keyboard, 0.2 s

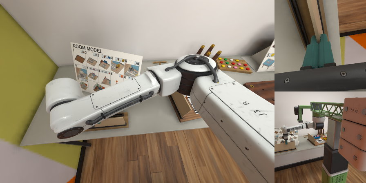R -184 435 121, 0 100 0, 8 0 -100, 4. Base. Head -3 57. Camera 562, 0 84 54, 100 0 0

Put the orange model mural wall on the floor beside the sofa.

> d1 r13 x4
